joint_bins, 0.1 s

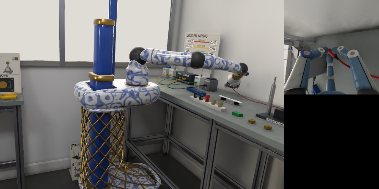R joints 50 87 77 51 -26 57 104, 740 -102 908, 46 68 -57, -33 -47 -82, 13, tips 0 -19 146, 12 2 144, -13 1 145. Torso joints 525. Base. Camera -555 -1274 1190, 45 86 -23, 89 -44 7

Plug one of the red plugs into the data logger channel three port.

140 121 129 153 129 116 133 1 128 128 128 128 128 128 128 128 128 128 128 128 128
